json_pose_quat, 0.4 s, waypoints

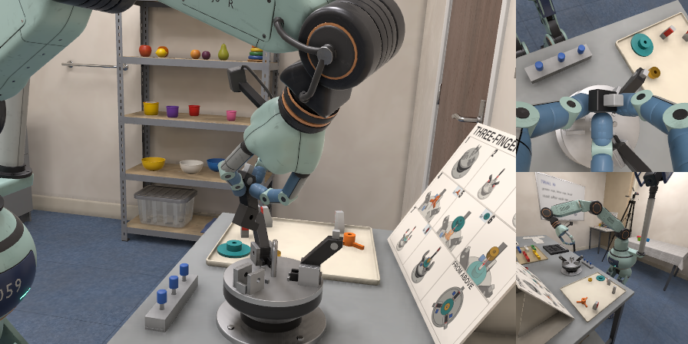R 480 -73 208, -44 52 -73, 80 60 -6, 10, tips 0 -17 145, 15 10 145, -4 2 140. Base. Camera 595 -646 372, -18 95 -24, 98 20 4
{"arm": {"position": [0.480, -0.073, 0.208], "rotation": [0.340, -0.427, -0.826, -0.141], "gripper": 0.010, "thumb": [0.000, -0.017, 0.145], "index": [0.015, 0.010, 0.145], "middle": [-0.004, 0.002, 0.140]}, "base": [0.000, 0.000, 0.000]}

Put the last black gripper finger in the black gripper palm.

{"arm": {"position": [0.478, -0.104, 0.178], "rotation": [0.305, -0.340, -0.825, -0.333], "gripper": 0.000, "thumb": [0.001, -0.004, 0.139], "index": [0.002, -0.004, 0.136], "middle": [-0.001, 0.001, 0.138]}}
